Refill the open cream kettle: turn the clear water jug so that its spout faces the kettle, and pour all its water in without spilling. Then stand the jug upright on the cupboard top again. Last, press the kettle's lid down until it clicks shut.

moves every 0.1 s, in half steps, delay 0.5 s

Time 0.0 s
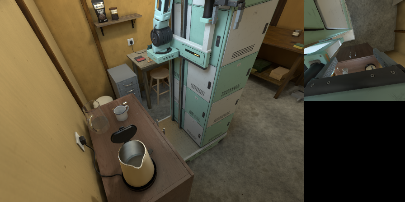C541 R578556433500600500548500412110e522494497

hold
R499500496499500499500
R494502486497500497500
R487504468494500494500
R479506451491502492500
R467510431486502489500
R454512412480502486500
R442512400476502485500
R429514390474502483500
R418514387472504486500
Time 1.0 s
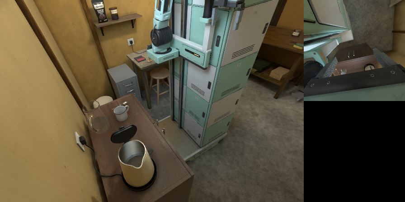C541 R576557429503600497548496412110e521494497

R411514389472506489500
R403514396470506493500
R395514401469506494500
R388514408469508497500
R384514416470510502500
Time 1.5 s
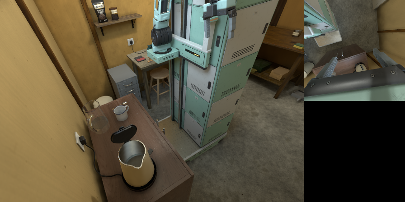C541 R562560406515597480545475414110e518494495

R381514424470510504500
R375516433472510506500
R370518441473512510500
R365520448473514513500
R368522459476514516500
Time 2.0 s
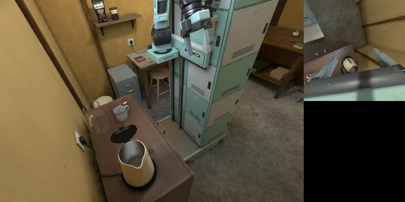C541 R537564381518588456538452421110e513495490

R364526469476514518500
R364532481477516523500
R366538493480518526500
R369548508485520530500
R373556520489522531500
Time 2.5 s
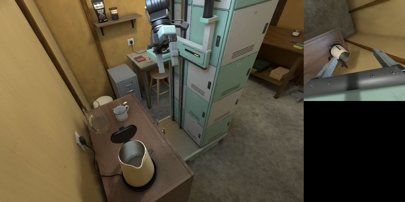C541 R505568365506576435535438430110e507496485

R383566533493524533500
R391576544499524533500e522522452
R401584554504524533500e522526446
R405592564510524530500e524534436
R418598568514524525500
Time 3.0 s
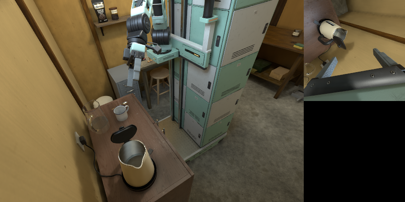C541 R471578363481564425539435435110e501499480

R424602574520524523500
R430602577523522520500
R434602578527522518500
R434606581530522515500
R438604579531520514500
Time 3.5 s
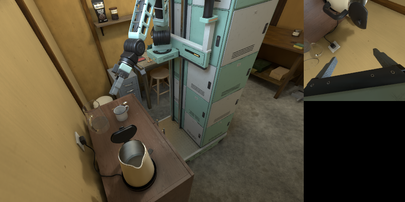C541 R445598375452557433541447426110e505504468

R439600581533520513500
R448592575531518511500
R459578564528514508500
R469562554523510506500
R479544541518508504500
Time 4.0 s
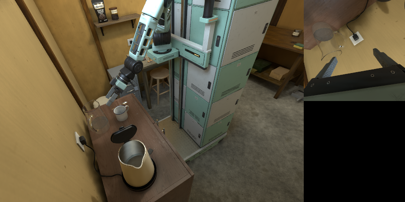C541 R428624394432559456532471410110e510518449

R486532528514506503500
R493516516
hold
hold
hold
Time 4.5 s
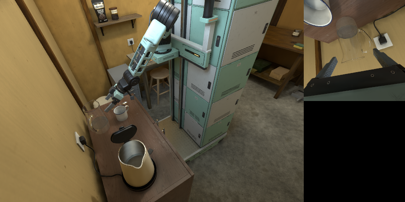C541 R416644410424561480522495403110e512539433

hold
hold
R503498500
hold
hold
R501498501
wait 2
R499500499500502506500
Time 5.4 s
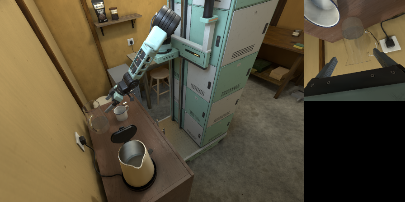C541 R415648413423562484520500402110e512544430

R494502497499504510500
R489508492497506520500
R480510489494508528500
R476512485496508533500e578640470
R473512485496508533500
R467514485496506527500
R459516487496504518500
R452516492
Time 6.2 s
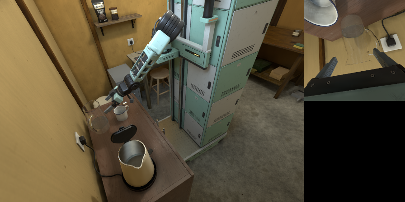C541 R413648412419556485518500402110e517551427

R453518496
R458514497
R462512496
R466510494
R467510499
